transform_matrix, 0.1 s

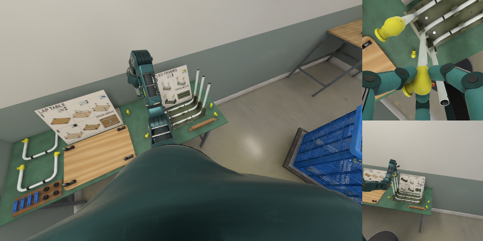R 593 102 381, -1 1 -100, -73 -69 0, 15, tips 0 -17 152, 14 8 152, -12 7 152. Base. Camera 95 -13 899, 48 -10 -87, -20 -98 0
matrix: 0.688 -0.726 -0.006 0.593 -0.726 -0.688 0.006 0.102 -0.008 0.001 -1.000 0.381; gripper: 0.015; thumb: 0.000 -0.017 0.152; index: 0.014 0.008 0.152; middle: -0.012 0.007 0.152
base: 0.000 0.000 0.000

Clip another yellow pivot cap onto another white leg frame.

matrix: 0.688 -0.726 -0.005 0.593 -0.726 -0.688 0.006 0.102 -0.007 -0.001 -1.000 0.375; gripper: 0.000; thumb: 0.000 0.002 0.141; index: -0.010 -0.006 0.134; middle: 0.012 -0.008 0.135
